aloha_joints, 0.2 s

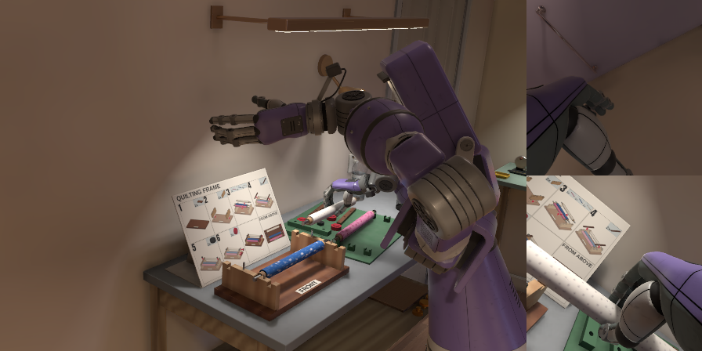R joints -8 54 30 131 36 -62 30, 418 -411 155, 36 -10 -93, 91 -15 38, 25, tips 16 25 125, 20 66 125, 4 66 126, -12 65 122. L joints 35 123 24 132 -111 69 0, 407 301 590, 96 -27 -1, -26 -93 28, 96, tips 15 12 123, 21 -106 124, 4 -106 125, -13 -107 122. Torso joints 513. Base. Camera -84 1256 805, 39 -87 -30, -90 -42 4
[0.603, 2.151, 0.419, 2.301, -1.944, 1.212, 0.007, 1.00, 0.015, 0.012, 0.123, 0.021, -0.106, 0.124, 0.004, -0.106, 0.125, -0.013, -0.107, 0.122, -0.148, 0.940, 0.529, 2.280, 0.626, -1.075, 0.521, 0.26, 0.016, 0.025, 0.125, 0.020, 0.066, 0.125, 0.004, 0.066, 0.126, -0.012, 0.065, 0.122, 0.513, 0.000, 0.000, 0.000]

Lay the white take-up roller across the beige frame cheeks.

[0.604, 2.149, 0.417, 2.302, -1.946, 1.211, 0.005, 1.00, 0.015, 0.012, 0.123, 0.021, -0.106, 0.124, 0.004, -0.106, 0.125, -0.013, -0.107, 0.122, 0.170, 0.972, 0.145, 2.341, 0.422, -1.250, 0.733, 0.11, 0.016, 0.043, 0.120, 0.020, 0.056, 0.123, 0.004, 0.062, 0.124, -0.013, 0.063, 0.121, 0.513, 0.000, 0.000, 0.000]
